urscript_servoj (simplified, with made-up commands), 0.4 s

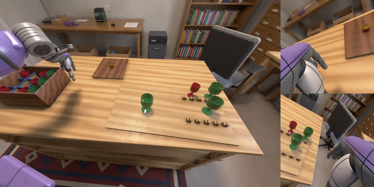R joints 91 112 -33 137 -81 71 -145, 345 -340 291, 0 0 -100, 100 0 0, 96, tips 15 -12 123, 21 106 124, 4 106 125, -13 107 122. L joints 130 93 -101 114 55 -74 68, 454 487 144, 0 0 -100, -75 -66 -1, 44, tips 15 -6 124, 15 -87 125, 6 -44 74, -10 -40 66. Torso joints 400. Base. Head 20 48. Camera 171 27 458, 63 23 -74, 34 -94 0
right: servoj([1.5817, 1.9473, -0.5807, 2.3910, -1.4148, 1.2468, -2.5322])
right: rq_move(0)
right: set_thumb([0.015, -0.012, 0.123])
right: set_index([0.021, 0.106, 0.124])
right: set_middle([0.004, 0.106, 0.125])
right: set_ring([-0.013, 0.107, 0.122])
left: servoj([2.2627, 1.6206, -1.7675, 1.9918, 0.9634, -1.2876, 1.1811])
left: rq_move(139)
left: set_thumb([0.015, -0.006, 0.124])
left: set_index([0.015, -0.087, 0.125])
left: set_middle([0.006, -0.044, 0.074])
left: set_ring([-0.010, -0.040, 0.066])
set_torso([0.400])
set_base([0.000, 0.000, 0.0000])
set_head([0.3468, 0.8367])

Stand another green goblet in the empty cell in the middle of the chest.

right: servoj([1.5784, 1.9501, -0.6008, 2.3972, -1.4266, 1.2322, -2.5301])
left: servoj([2.2349, 1.3749, -1.7873, 2.1840, 0.9196, -1.4947, 1.5727])
left: rq_move(138)
left: set_middle([0.007, -0.044, 0.073])
set_torso([0.404])
set_base([0.000, 0.000, 0.0001])
